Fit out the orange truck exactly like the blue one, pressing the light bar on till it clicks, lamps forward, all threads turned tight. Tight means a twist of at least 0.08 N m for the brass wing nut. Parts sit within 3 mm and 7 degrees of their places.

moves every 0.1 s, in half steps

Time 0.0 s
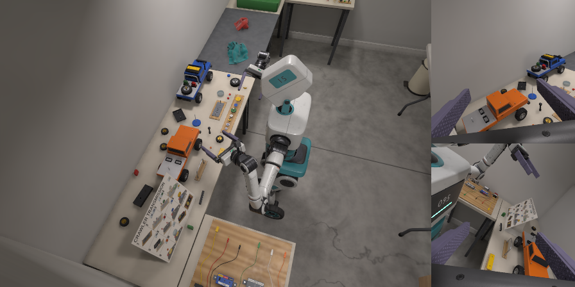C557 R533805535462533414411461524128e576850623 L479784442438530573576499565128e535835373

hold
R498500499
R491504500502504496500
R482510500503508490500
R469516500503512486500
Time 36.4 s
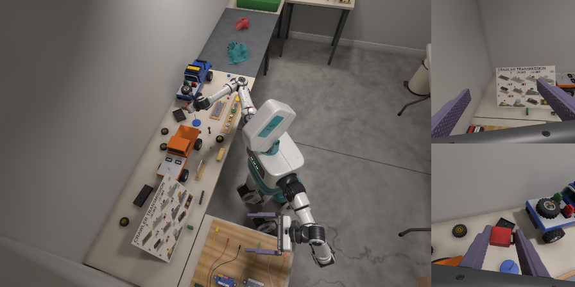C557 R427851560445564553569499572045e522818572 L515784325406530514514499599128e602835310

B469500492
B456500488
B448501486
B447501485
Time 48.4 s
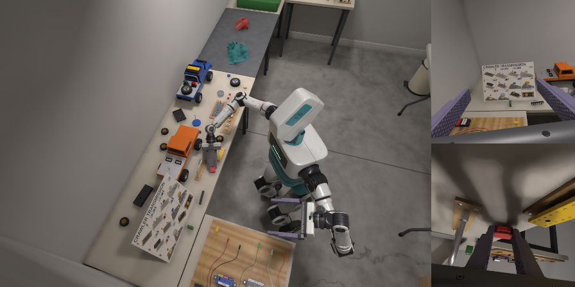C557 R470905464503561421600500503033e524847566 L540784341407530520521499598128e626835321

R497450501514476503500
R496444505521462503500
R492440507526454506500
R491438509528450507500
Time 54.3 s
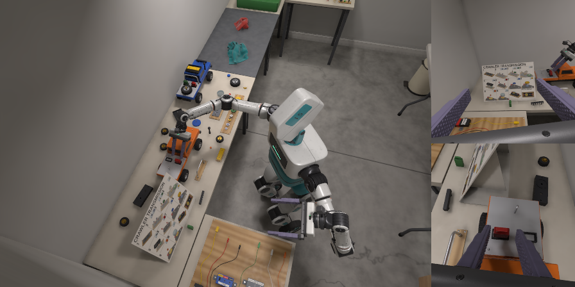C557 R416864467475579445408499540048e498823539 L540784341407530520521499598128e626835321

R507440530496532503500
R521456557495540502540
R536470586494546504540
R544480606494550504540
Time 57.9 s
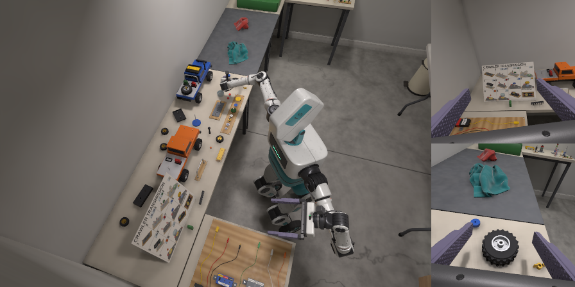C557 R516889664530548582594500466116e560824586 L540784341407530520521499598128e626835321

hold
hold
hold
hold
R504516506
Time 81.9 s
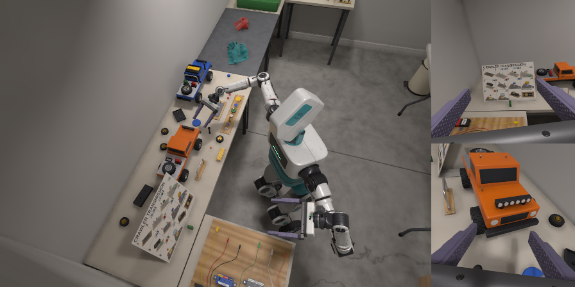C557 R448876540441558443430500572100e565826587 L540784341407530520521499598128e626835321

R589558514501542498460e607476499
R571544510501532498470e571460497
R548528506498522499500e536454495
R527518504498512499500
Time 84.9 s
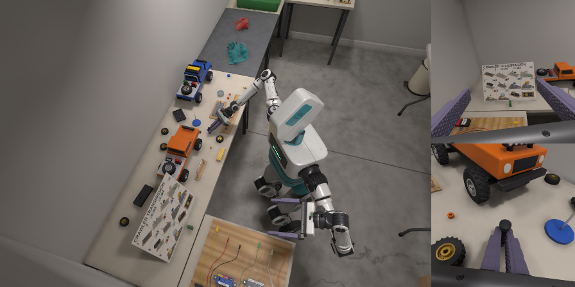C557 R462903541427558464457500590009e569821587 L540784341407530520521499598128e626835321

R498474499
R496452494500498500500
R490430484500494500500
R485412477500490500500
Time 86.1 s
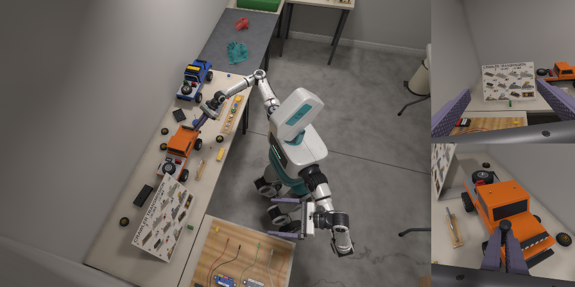C557 R442862514436558449438500578009e554819585 L540784341407530520521499598128e626836321

R446502432500492500500
R464508451499494502500
R481516475
R495516493
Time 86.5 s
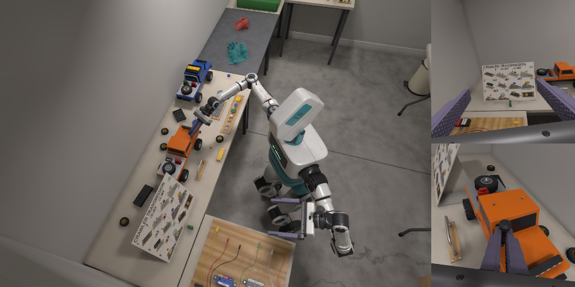C557 R435864505438558447435500576009e541821581 L540784341407530520521499598128e626835321

R501508498
R500502500
hold
hold
R500502500
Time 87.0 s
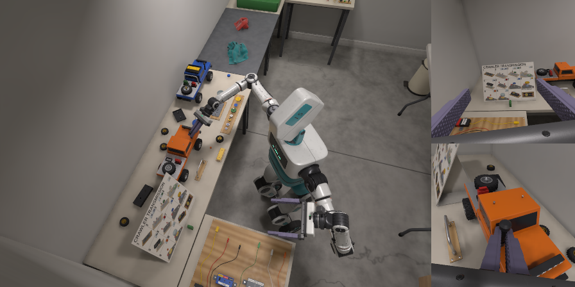C557 R435865505438558447435500576009e540821581 L540784341407530520521499598128e626835321

R502504501
R502508501
R500510500
R500510500
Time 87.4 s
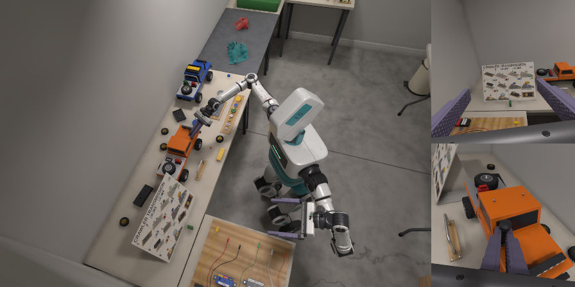C557 R435866505438558447435500576009e541822581 L540784341407530520521499598128e626835321

R500510500
R500510500
R500512500
R500516500
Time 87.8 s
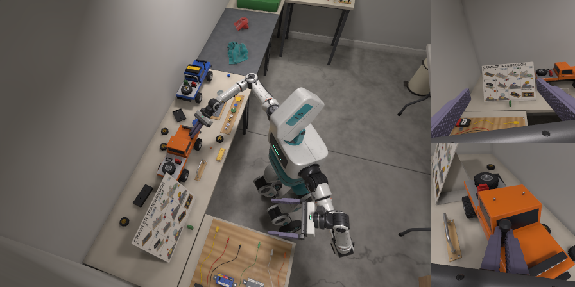C557 R436868505438558447435500576009e541822581 L540784341407529520521499598128e626835321

R498502499500500500500
R498488499500500500500
hold
hold
hold
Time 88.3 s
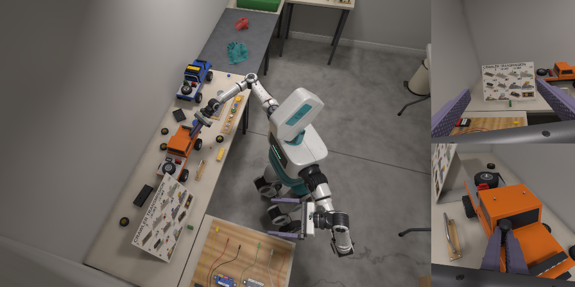C557 R435868505438558447435500576009e540822581 L540784341407530520521499598128e626835321

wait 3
R500502500
R500506500500500500500
R500510500
R500510500
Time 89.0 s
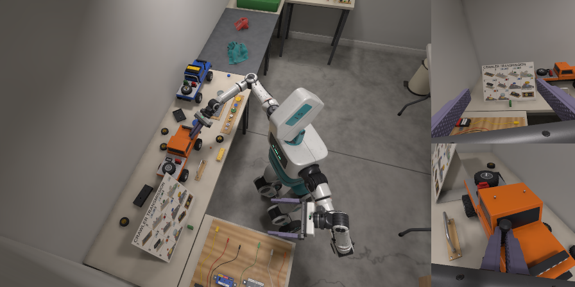C557 R435869505438558447435500576009e540822581 L540784341407530520521499598128e626835321

R500510500
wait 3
R500502500500500500516
hold
hold
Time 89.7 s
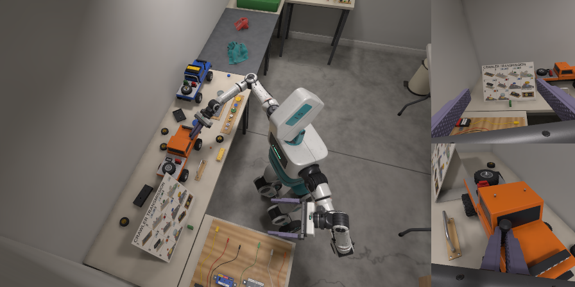C557 R435870505438558447435500576009e540822581 L540784341407530520521499598128e626835321

hold
hold
hold
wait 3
R513494511
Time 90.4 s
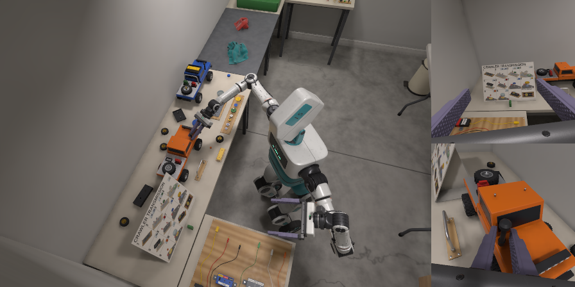C557 R435870505438558447435500576025e540822581 L540784341407530520521499598128e626835321

R525488521
R536488517500498500500
R543494503500494500500
R559502475500484500500
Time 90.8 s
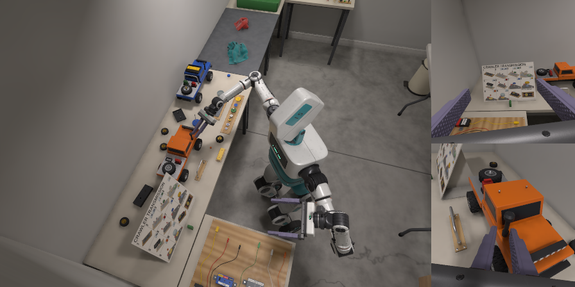C557 R442868508438558447435500576025e548820584 L540784341407530520521499598128e626835321

R573508451500478500500
R571512432500474500500
R558516417500470500511
R529520403500466500500
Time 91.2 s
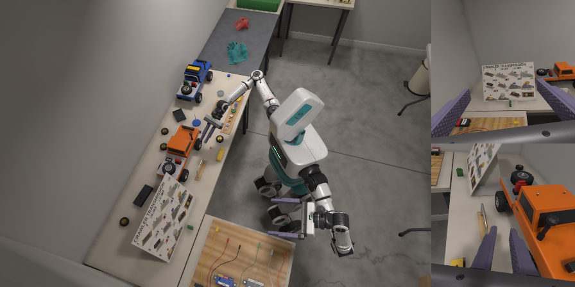C557 R458871494450558435421499561025e549819584 L540784341407530520521499598128e626835321

R497520396500464500500
R473518400498466499500
R465516412498470499500
R469510436500480500500
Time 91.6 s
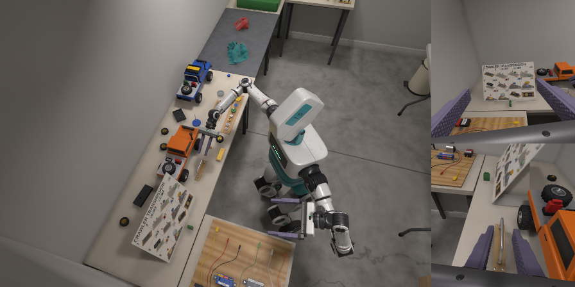C557 R454875473469557424408500539036e529826575 L540784341407530520521499598128e626835321

R477506460500488500500e457508470
R488502483
R495500496
hold
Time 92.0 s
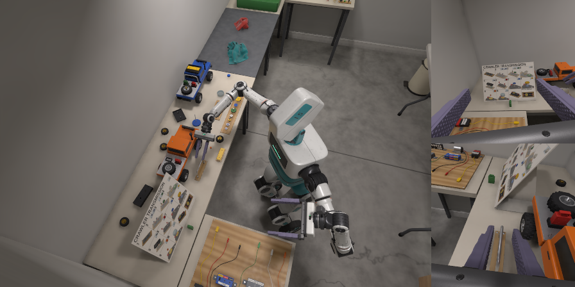C557 R451876467473557423406500533036e523828571 L540784341407530520521499598128e626835321

hold
R498516495
R496532489
R494540486
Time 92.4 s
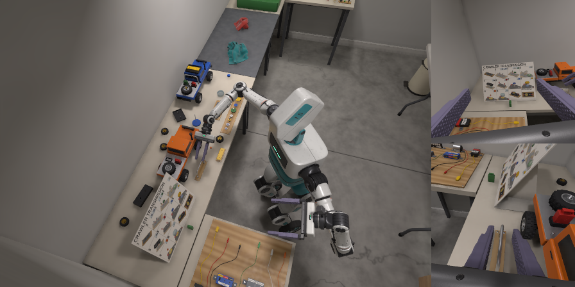C557 R450879466473557423406500534036e522829570 L540784341407530520521499598128e626835321

R494542486
R495538487
R497532488
R496526489502500501500
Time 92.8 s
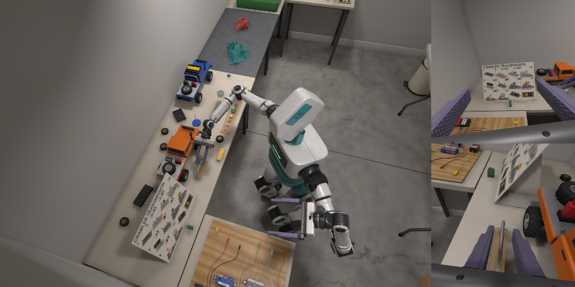C557 R449887463473557423406500534036e519832567 L540784341407530520521499598128e626835321

R497524492
R497514496
hold
hold
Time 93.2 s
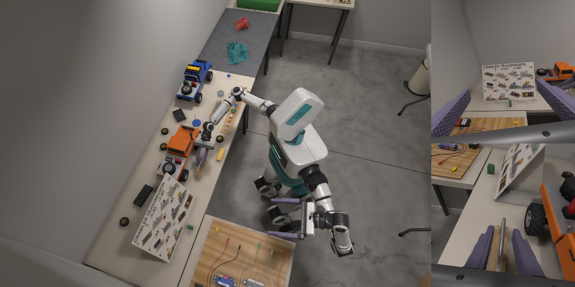C557 R449891462473558423406500533036e518833566 L540784341407530520521499598128e626835321

hold
hold
R500500500500500500464
hold
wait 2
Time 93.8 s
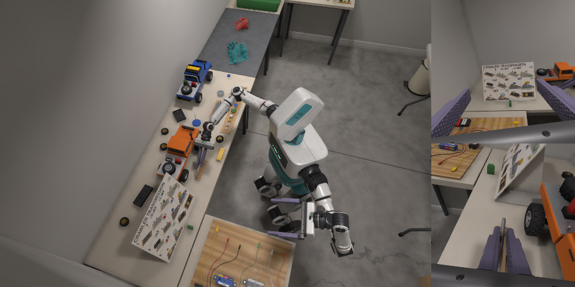C557 R449891462473558423406500534007e518833566 L540784341407530520521499598128e626835321

hold
hold
R500496500
R500480500500502500500
R497458501500506500500
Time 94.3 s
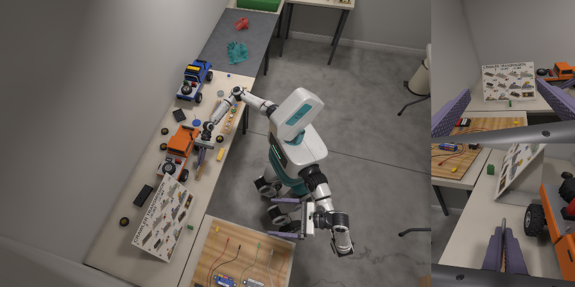C557 R449890462472558423406500534007e518833566 L540784341407530520521499598128e626835321

R489432504500518500500
R479412506500532500500
R478406505501538498500
R479408507501542498500
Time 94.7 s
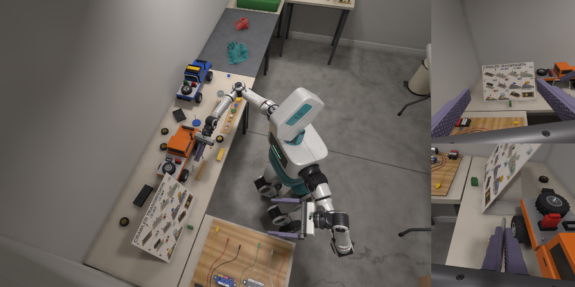C557 R445871463457558431415500552007e520825568 L540784341407530520521499598128e626835321

R475402510500546500500
R470392512497552501500e482470482
R464388514498556499500e464464465
R459388516500556500500e453462450
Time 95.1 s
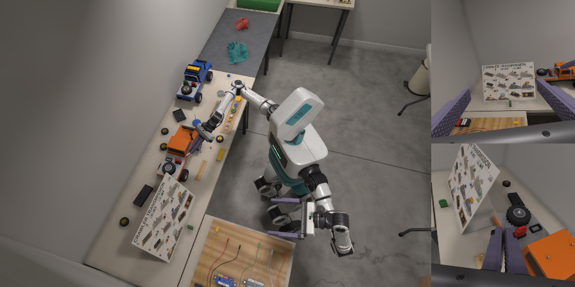C557 R439848465435558452441500580007e516818565 L540784341407530520521499598128e626835321

R451402518500556500500e449458440
R443426521500554500500
R433458523500550500500
R424496523499548502500
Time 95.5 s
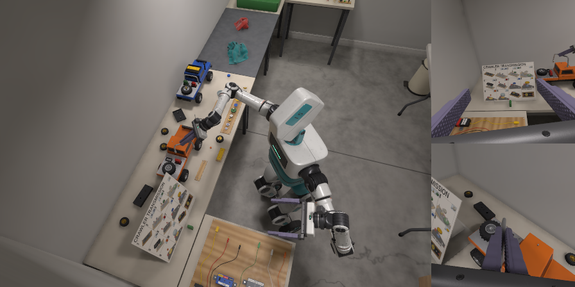C557 R426831470421559482477500597007e505810551 L540784341407530520521499598128e626835321

R424538523499550502500
R435576524500552500500
R449594522502550501500
R463596517502546501500e474526430
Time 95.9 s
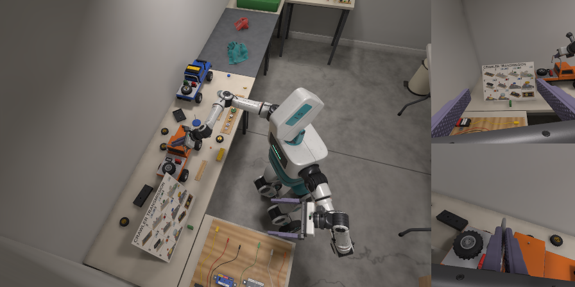C557 R413842474419558509511500599007e497814534 L540784341407530520521499598128e626835321

R476582513500534500500e482526445
R488560507500520500500
R496538505500508500500
R499518502
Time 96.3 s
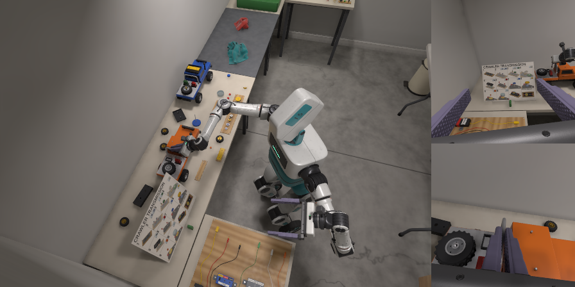C557 R408857477423558527533500594007e494818526 L540784341407530520521499598128e626835321

hold
hold
hold
R500504500
R502506501500502500500
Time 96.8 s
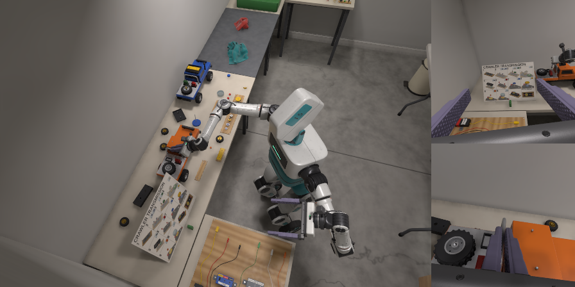C557 R408858477423558527533500594007e494819526 L540784341407530520521499598128e626835321

R502508501
R501508498
R500510500
R500510500
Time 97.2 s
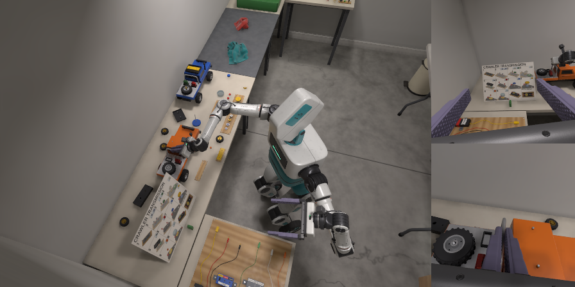C557 R409860477423558528534500594007e494820525 L540784341407530520521499598128e626835321

R500508500
R501510498
R500510500
R500508500
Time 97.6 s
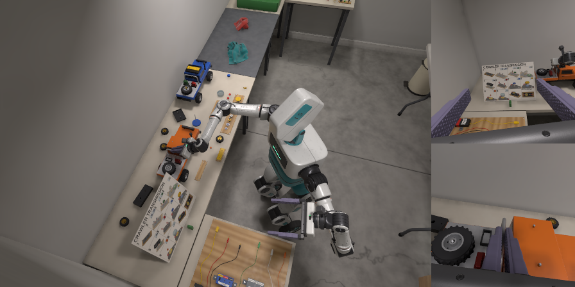C557 R408862477423558528534500594007e494821525 L540784341407530520521499598128e626835321

R500504500
hold
hold
R501502498500500500510
R501502498500500500508
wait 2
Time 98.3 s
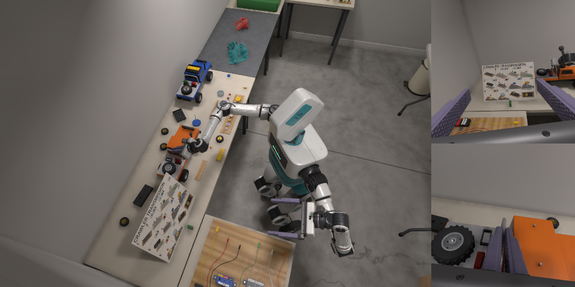C557 R409863477423558528534500594015e494821525 L540784341407530520521499598128e626835321

hold
hold
R499492502
R499474502
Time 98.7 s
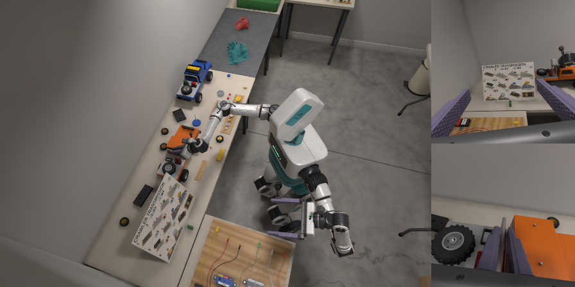C557 R409862477423558528534500594015e494821525 L540784341407530520521499598128e626835321

R498464508
R498464523500504500500
R491470551499510497500
R485474582499516497500
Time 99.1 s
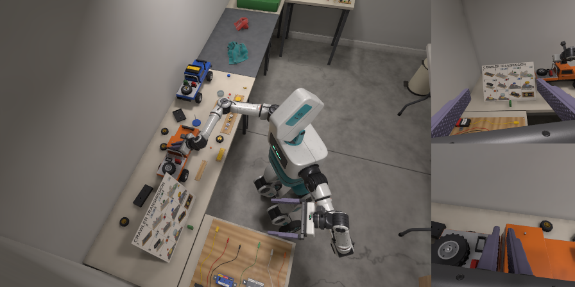C557 R408855482425558530537500593015e495818528 L540784341407530520521499598128e626835321

R482478605498518499540
R481480613498520499540
R482482616499520497540e516486541
R485488617499522497540
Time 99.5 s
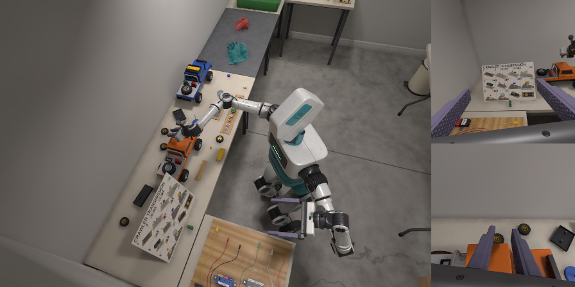C557 R404851503430560539549500587031e498816538 L540784341407530520521499598128e626835321

R491496618499522497540
R498508619499522497534
R508518617499524497500
R516528614498524499500
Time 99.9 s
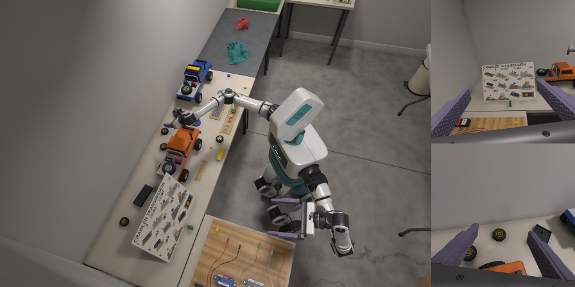C557 R403851530439562549563500578094e502816546 L540784341407529520521499598128e626835321

R523538609498524499500
R529548605499522497500
R534556599499522497500
R537560594498522499500
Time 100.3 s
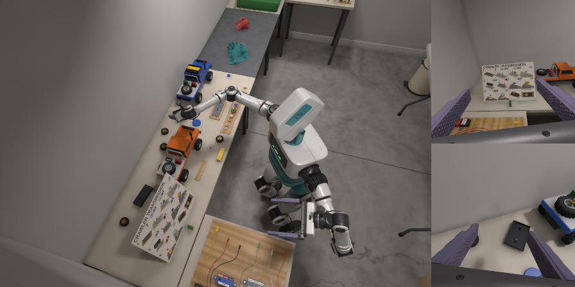C557 R408860554449563558575500566094e507820555 L540784341407530520521499598128e626835321

R541564589498522499500
R544566588498520499500
R543566585498520499500e523512527
R540564582498520499500e521508521
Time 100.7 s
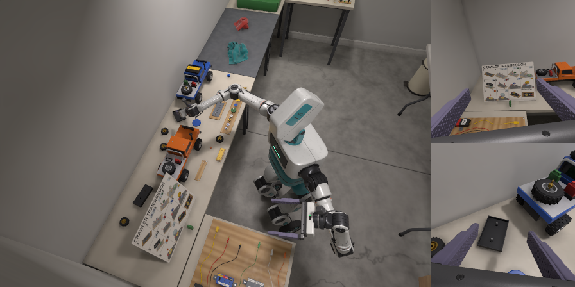C557 R419876576461565566586500551094e513824562 L540784341407529520521499598128e626835321

R535554570496516498500
R527538551499512497500
R515522529501508498500
R505508512
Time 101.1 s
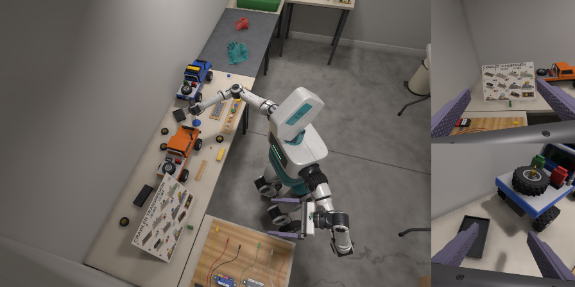C557 R424885588468565569591500542094e516826565 L540784341407530520521499598128e625836321

hold
hold
hold
hold
B504500500
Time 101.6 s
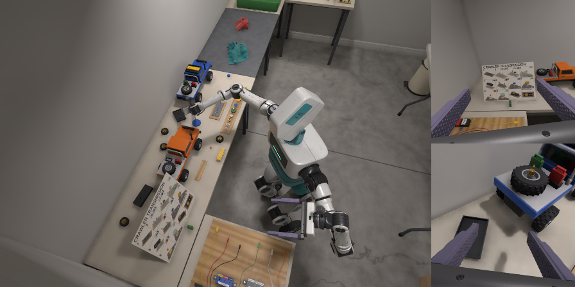C557 R425886588469565569591500542094e516826565 L540784341407530520521499598128e625835321

B515500500
R498502499 B531500499
B542500499
B543500499
